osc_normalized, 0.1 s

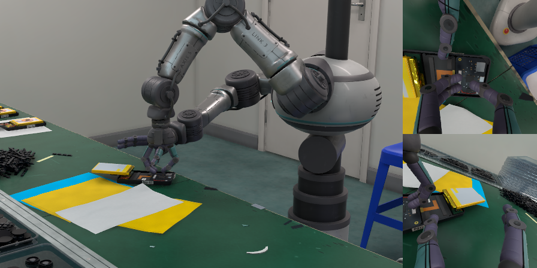R 371 270 786, 42 88 -24, 87 -30 40, 83, tips 0 -50 96, 8 49 97, -8 49 97. L 288 312 773, -1 0 -100, -97 -25 1, 9, tips 0 5 90, 8 -15 93, -8 -15 93. Camera -249 1470 1183, 35 -90 -25, -93 -36 1

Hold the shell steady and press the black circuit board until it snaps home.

[0.000, 0.000, 0.000, 0.000, 0.000, 0.000, -1.00, 0.000, 0.000, 0.000, 0.000, 0.000, 0.000, 0.000, 0.000, 0.000, 0.000, 0.000, -0.020, 0.007, -0.012, 0.001, 0.80, 0.000, 0.007, 0.007, 0.000, 0.000, 0.000, 0.000, 0.000, 0.000]
